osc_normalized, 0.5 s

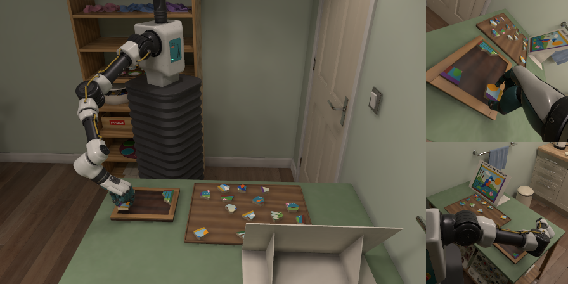R 269 -615 56, 2 1 -100, 83 56 2, 23, tips 15 20 124, 15 73 125, 7 44 66, -10 41 59, -22 41 54. Base. Camera 1147 -1275 898, -49 73 -48, 83 56 -1

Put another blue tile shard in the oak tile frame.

[-0.021, -0.007, -0.020, 0.005, 0.002, 0.037, 0.82, 0.001, 0.000, -0.001, 0.000, 0.000, 0.000, 0.000, 0.000, 0.000, 0.000, 0.000, 0.000, 0.000, 0.000, 0.000, 0.000, 0.000, 0.000]
